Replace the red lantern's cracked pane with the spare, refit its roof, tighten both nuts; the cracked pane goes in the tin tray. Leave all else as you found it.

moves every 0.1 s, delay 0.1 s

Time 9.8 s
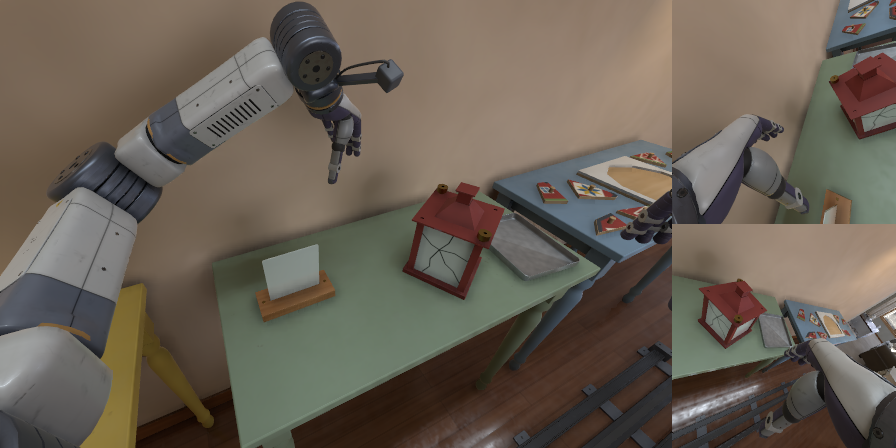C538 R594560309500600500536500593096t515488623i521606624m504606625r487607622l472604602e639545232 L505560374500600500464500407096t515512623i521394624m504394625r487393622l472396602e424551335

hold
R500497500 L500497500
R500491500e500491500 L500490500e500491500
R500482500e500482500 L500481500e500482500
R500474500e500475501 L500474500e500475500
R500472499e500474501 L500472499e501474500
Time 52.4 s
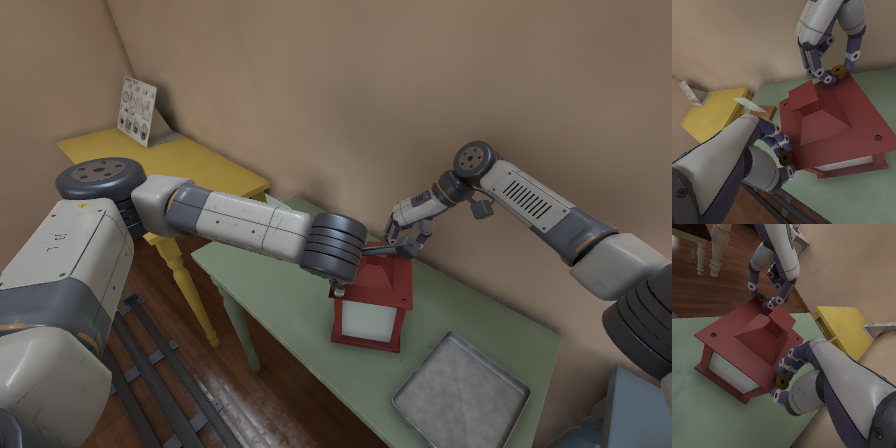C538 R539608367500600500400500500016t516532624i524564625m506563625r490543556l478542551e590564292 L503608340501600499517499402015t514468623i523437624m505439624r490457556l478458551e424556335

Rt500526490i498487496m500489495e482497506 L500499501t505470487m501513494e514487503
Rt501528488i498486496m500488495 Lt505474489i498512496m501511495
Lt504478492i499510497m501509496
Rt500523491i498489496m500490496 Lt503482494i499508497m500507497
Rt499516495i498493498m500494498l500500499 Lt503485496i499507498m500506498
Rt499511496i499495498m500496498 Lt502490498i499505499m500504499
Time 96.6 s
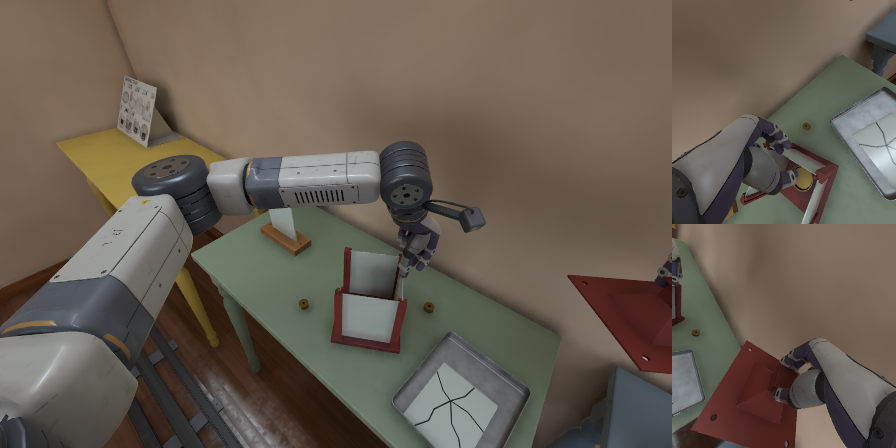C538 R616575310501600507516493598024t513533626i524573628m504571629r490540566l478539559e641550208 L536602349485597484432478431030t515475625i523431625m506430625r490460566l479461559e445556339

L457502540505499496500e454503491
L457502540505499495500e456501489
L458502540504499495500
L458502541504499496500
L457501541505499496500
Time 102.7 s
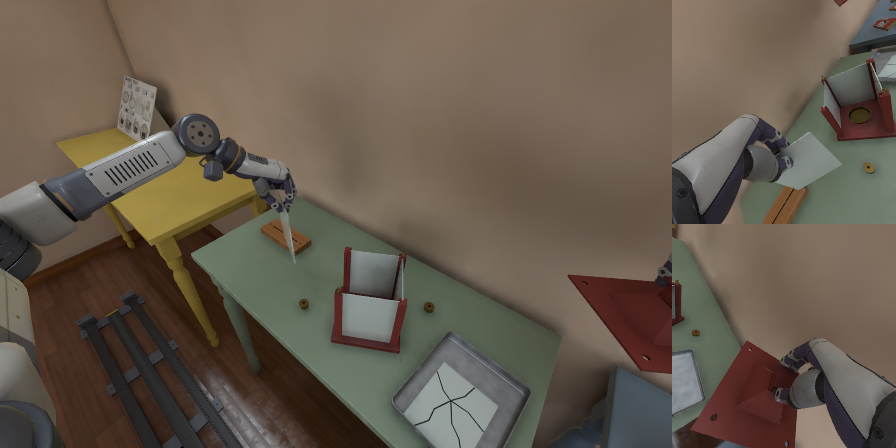C538 R616575310501600507516493598024t513533626i524573628m504571629r490540566l478539559e642550208 L472592382514599505406515469000t515457624i523446625m506446625r490458556l478459551e390561313

L541477461499519501500
L544478467499518501500
L547477469499518501500
L547477471499518501500
L543478473500516501500
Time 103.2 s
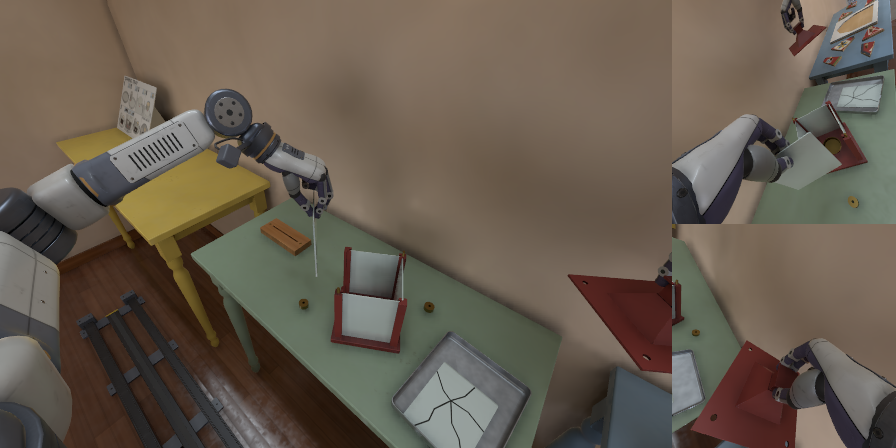C538 R616575310501600507516493598024t513533626i524573628m504571629r490540566l478539559e642550208 L493581364513599500401513500000t515457624i523446625m506446625r490458556l478458551e398560320

L535482478500513501500e527492518
L524488485500509500500
hold
L502499498
L499499500
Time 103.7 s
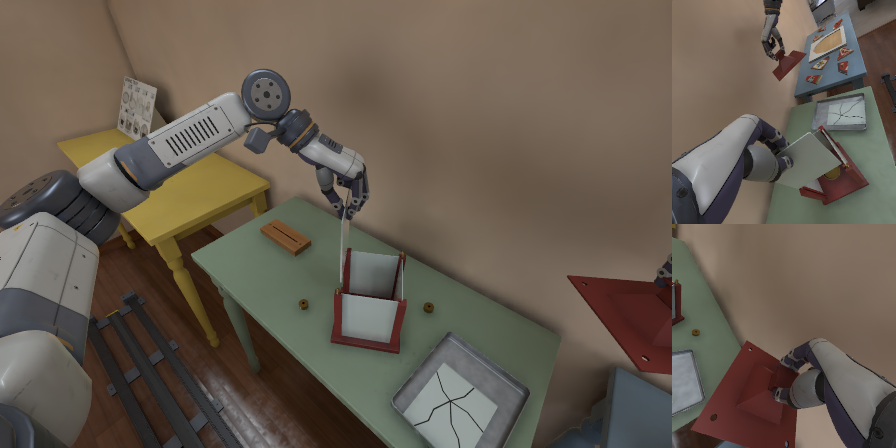C538 R615575310501600507516493598024t513533626i524573628m504571629r490540566l478539559e641550208 L506575356511599498402512516000t515457624i523446625m506446625r490458556l478458551e409558328

hold
L500500500500501500500
L499502500500502499500t507457471i495524487r500499500
L498505501499503499500
L497507501
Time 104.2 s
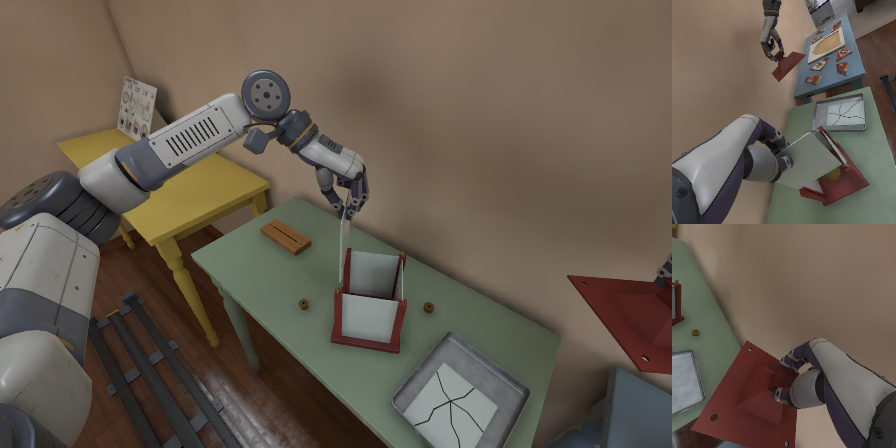C538 R615575310501600507516493598024t513533626i524573628m504571629r490540566l478539559e641550208 L505575356512599497402513518000t515457624i523446625m506446625r490457556l478458551e409558328

L499508500
L500508499
L500507499
L499504500
L499502500
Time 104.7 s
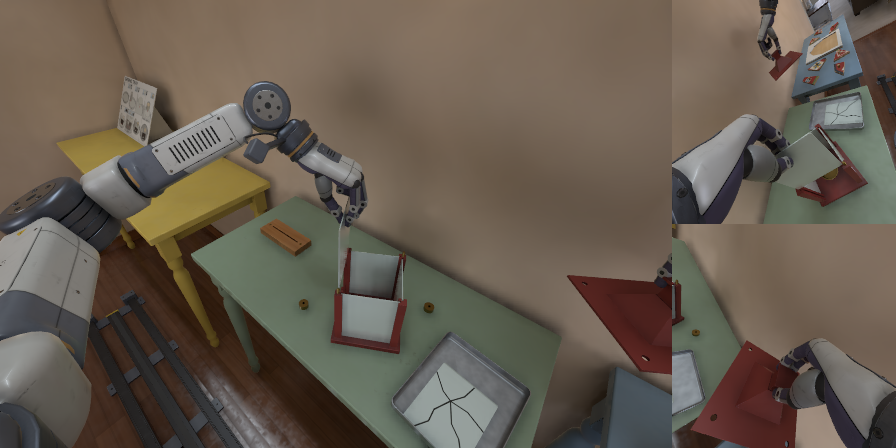C538 R616575310501600507516493598024t513533626i524573628m504571629r490540566l478539559e641550208 L505579356512599496403513519000t515457624i523446625m506446625r490457556l478458551e409560328

hold
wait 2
L500501499
L500503499500499500500
L500504499
L500504499
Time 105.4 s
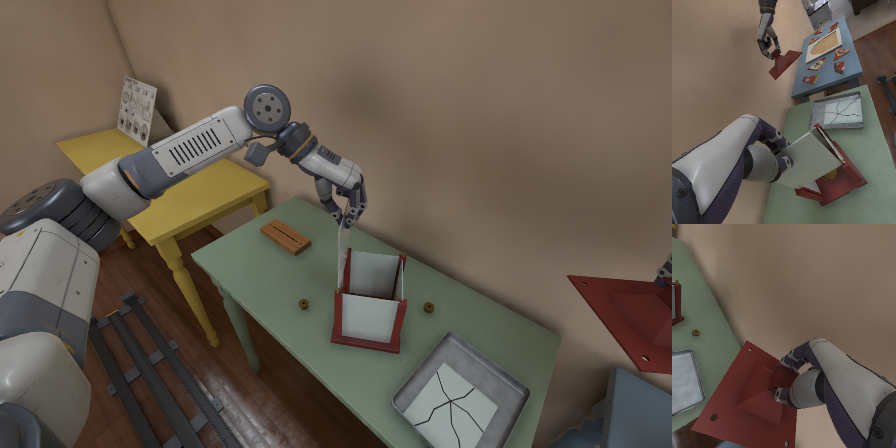C538 R616575310501600507516493598024t513533626i524573628m504571629r490540566l478539559e641550208 L505580356512599497403513519000t515457624i523446625m506446625r490457556l478458551e409560327

L500505500
L500505500
L500504500
hold
hold
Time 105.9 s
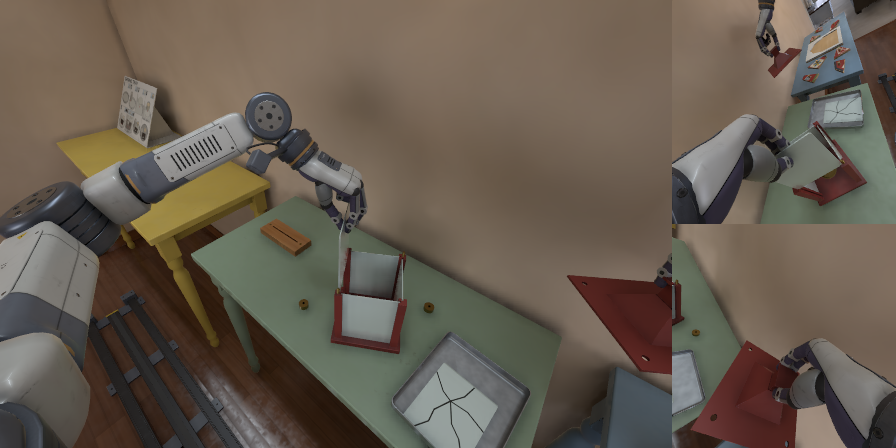C538 R616575310501600507516493598024t513533626i524573628m504571629r490540566l478539559e641550208 L505583356512599497402513518000t515457624i523446625m506446625r490457556l478458551e408561327

hold
L499507500
L499515500
L499525499
L500530500
L500532500e495508496
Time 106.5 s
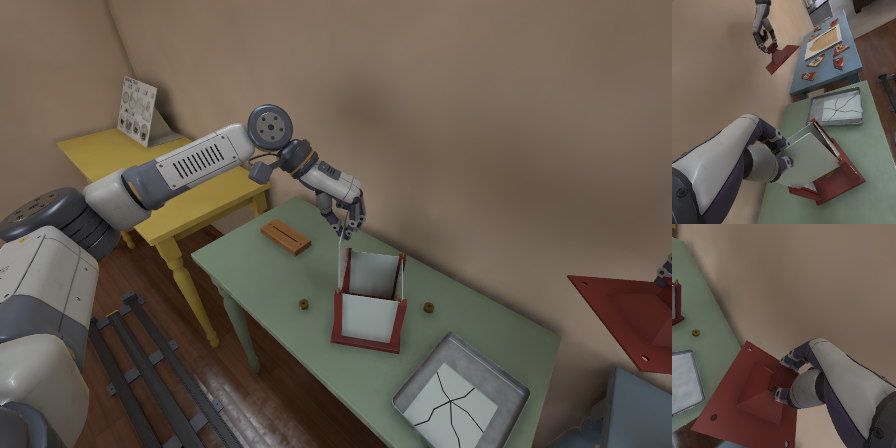C538 R616575310501600507516493598024t513533626i524573628m504571629r490540566l478539559e641550208 L505588356512599496402513518000t515457624i523446625m506446625r490457556l478458551e408564326

L500532500
L499532499
L500533499
L500532499
L500531500
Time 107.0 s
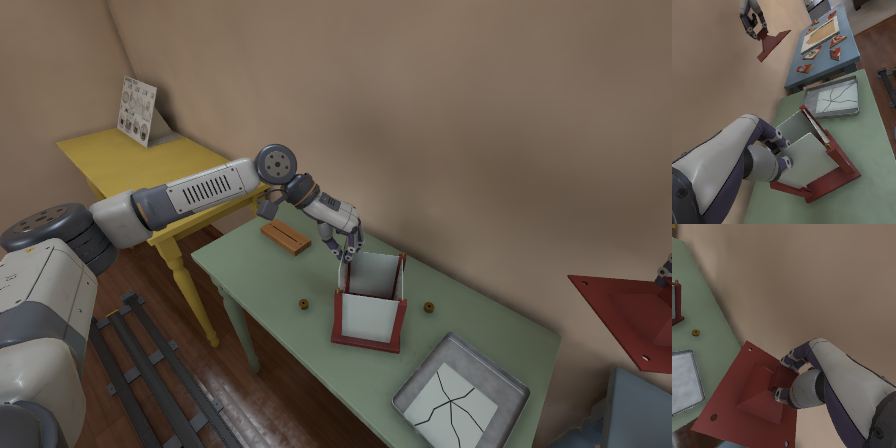C538 R616575310501600507516493598024t513533626i524573628m504571629r490540566l478539559e641550208 L505605356512599496402513518000t515457624i523446625m506446625r490457556l478458551e406569325

L499527500
L499522500
L499516500501500500500
L500511500
L500505499t507457472i494525486m499522487
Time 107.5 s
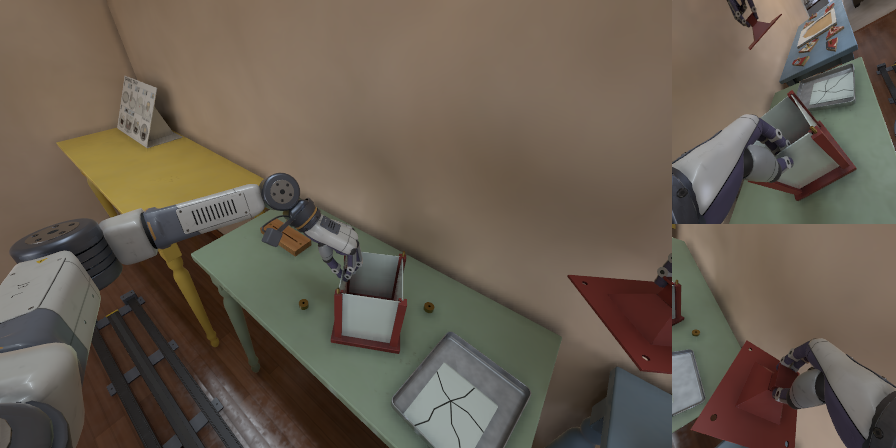C538 R616575310501600507516493598024t513533626i524573628m504571629r490540566l478539559e641550208 L505618356512599497403513518000t515457624i523446625m506446625r490457556l478458551e406574323

hold
hold
hold
R488501505 L500501500500499500500t503476489i497513494m499512494
R475503511500501500500 Lt499500500i499500500m500501500
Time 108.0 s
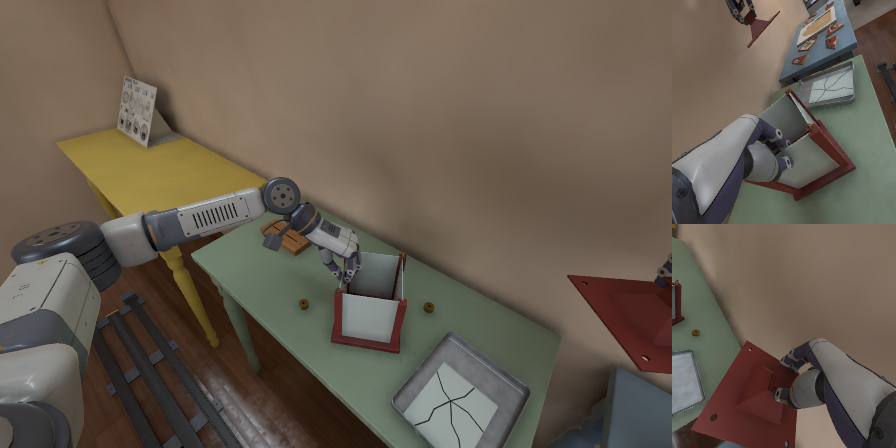C538 R615575310501600507516493598024t513533626i524573628m504571629r490540566l478539559e641550208 L505619356513599497402513518000t515457624i524446625m506446625r490457556l478458551e406575323

R460506518 L499501500500499500500t500502500i500498500m500498500
R452507522501501499500e498494543 L499499501499499500500t500503500i500496500m501496500
R448508524501501499500e496492548 L499490501t501511499i501489500m500489500r500501502l500501501
R448508523501502499500e493493551 L499477501500501500500t501523499i500480499m501478499r501503504l501503503
R447508523e488494556 L496462501501500501500t500519500i500485500m501485500r500501505l500501504
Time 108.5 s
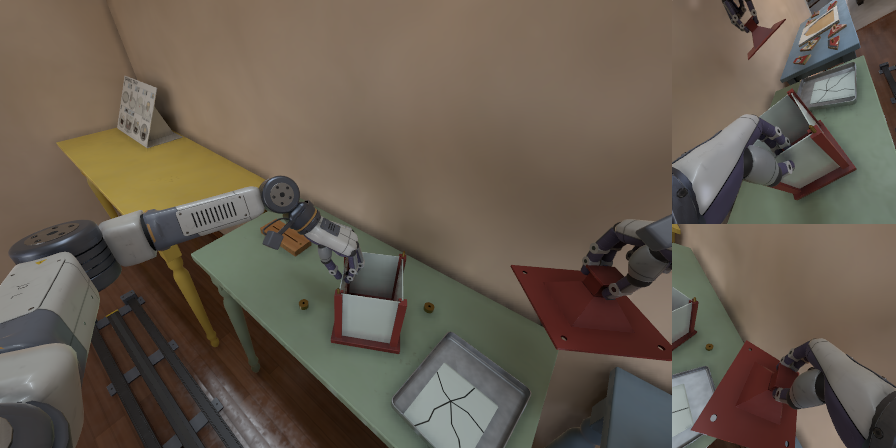C538 R594579319502600508518492598024t513533626i524573628m504571629r490540566l478539559e641548224 L505617356513599497402513516012t515465624i524439625m506439625r490458557l478459551e406574323

R447508523501501500500e484494556 L490460501501498502500t500511500i500492500r500501503l501501503
R447508523501501500500 L478482504501497503500t500502501m500500501r499499504l501500506
R446508523501501500500 L467512507500496503500t500499500m500501500
R446509524501502499500 L463535508500495503500r500499503
R447509524 L465542508500495503500r500500502e481504484
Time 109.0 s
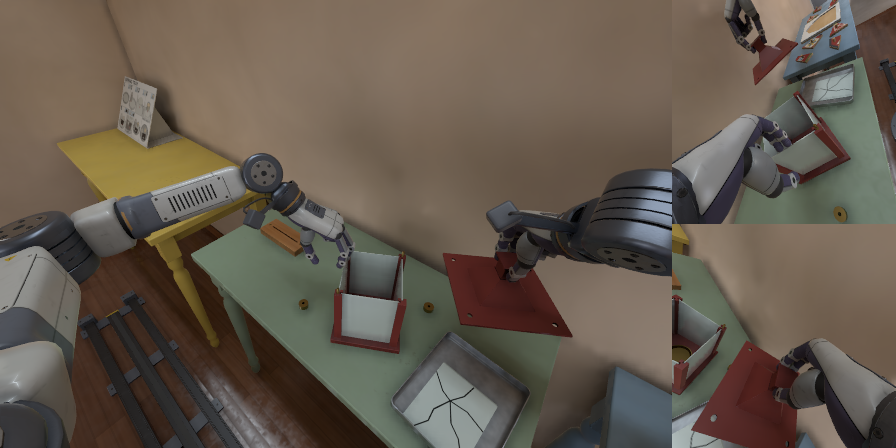C538 R568584331502600509520491598024t513533626i524573628m504571629r490540566l478539559e632546253 L495610358509600498401509513038t515480624i524427625m506427625r490458563l479461558e401569321

R448509523501501499500 L470546506501495504500e486505487
R448508522502501500500 L474547505501495504500r500501501e490506490
R449508522502501500500e458498542 L481549504501496504500
R448508523501502500500e454498540 L485549503501496504500r500501501
R448507524e451500537 L492543502500497503500
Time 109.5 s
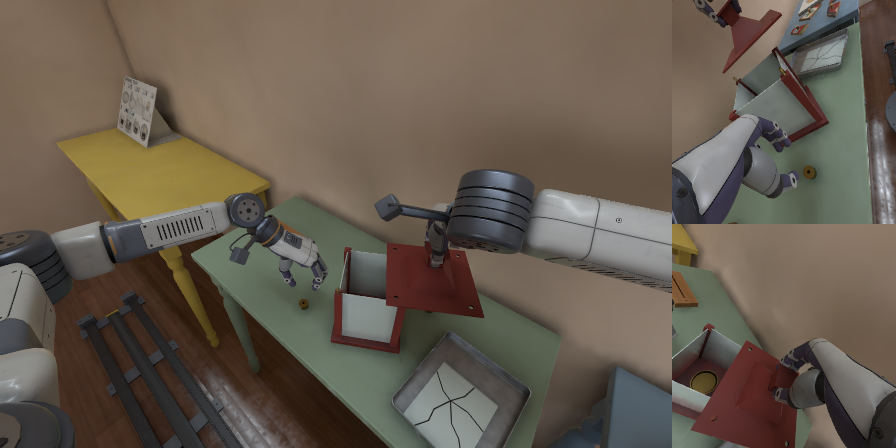C538 R542589343504599510522489597024t513533626i524573628m504571629r490540566l478539559e613546277 L482633361502600500400502505037t515479624i524427625m506427625r490459565l479460559e395572315

R449508523501501499500e450503533 L496534500500497502500
R456507519e457502525 L499519500
R466505514501501500500 L500507499
R481502507
hold
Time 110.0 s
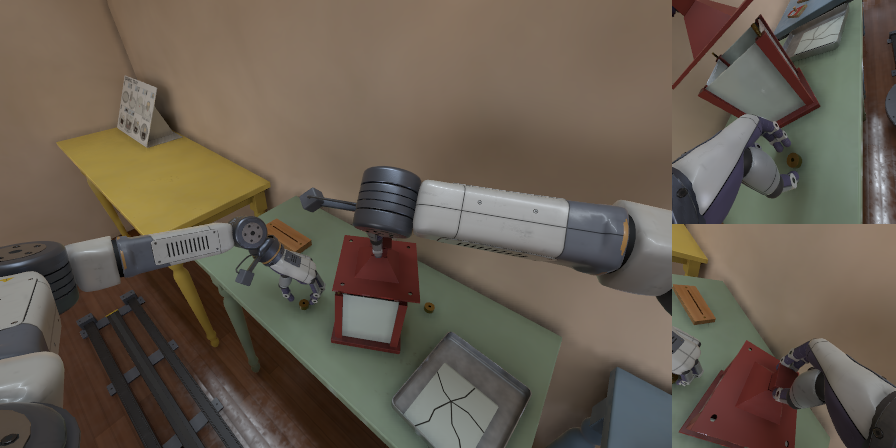C538 R520592352505599511524488596024t513533626i524573628m504571629r490540566l478539559e592547291 L481645361500600500400500501037t515479624i524427625m506427625r490459566l479460559e396576315

R500499500501500500500
hold
hold
R500501500
R500503500
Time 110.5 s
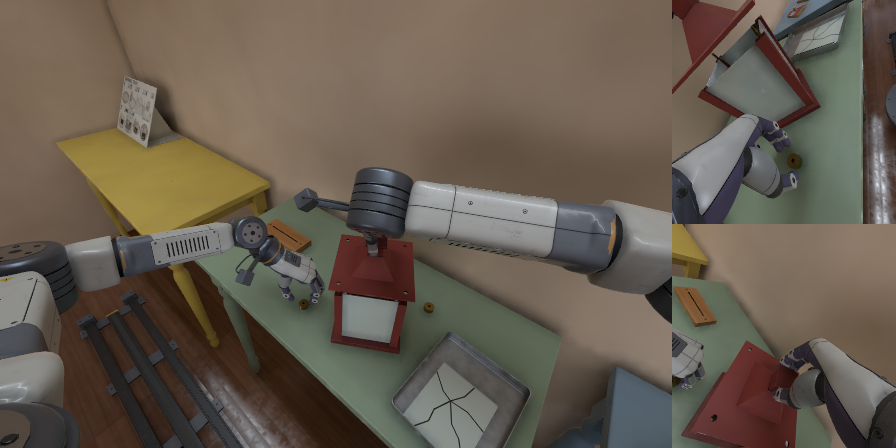C538 R520592352505599512524487596024t513533626i524573628m504571629r490540566l478539559e589547292 L481645361500600500400500501037t515479624i524427625m506427625r490459566l479460559e396576315

R501504499
R500503499
R500503499
R499503500
R500504500
